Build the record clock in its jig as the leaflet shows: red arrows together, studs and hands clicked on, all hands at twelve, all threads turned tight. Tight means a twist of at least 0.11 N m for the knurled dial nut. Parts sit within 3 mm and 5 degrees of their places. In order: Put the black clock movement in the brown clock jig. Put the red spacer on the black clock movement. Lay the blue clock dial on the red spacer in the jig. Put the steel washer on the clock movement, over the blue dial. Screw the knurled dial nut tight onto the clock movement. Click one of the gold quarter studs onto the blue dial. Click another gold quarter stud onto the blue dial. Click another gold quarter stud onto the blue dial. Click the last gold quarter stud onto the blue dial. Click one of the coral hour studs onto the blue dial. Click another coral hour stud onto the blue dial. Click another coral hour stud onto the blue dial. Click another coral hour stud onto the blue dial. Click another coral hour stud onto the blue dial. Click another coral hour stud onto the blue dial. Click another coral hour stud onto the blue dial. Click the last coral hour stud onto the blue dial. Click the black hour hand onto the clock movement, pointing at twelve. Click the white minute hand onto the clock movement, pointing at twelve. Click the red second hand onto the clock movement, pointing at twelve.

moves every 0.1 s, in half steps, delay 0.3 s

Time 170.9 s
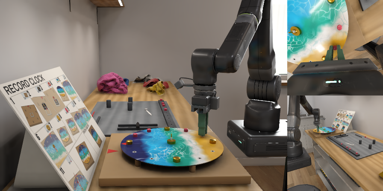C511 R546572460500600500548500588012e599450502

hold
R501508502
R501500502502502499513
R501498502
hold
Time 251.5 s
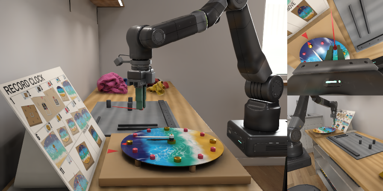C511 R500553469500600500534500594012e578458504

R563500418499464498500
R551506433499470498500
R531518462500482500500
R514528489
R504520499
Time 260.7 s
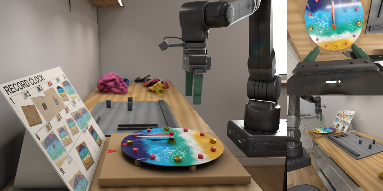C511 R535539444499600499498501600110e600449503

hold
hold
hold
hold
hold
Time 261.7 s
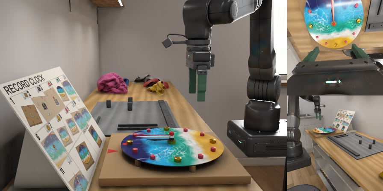C511 R536538445500600499498501600110e601448504

done
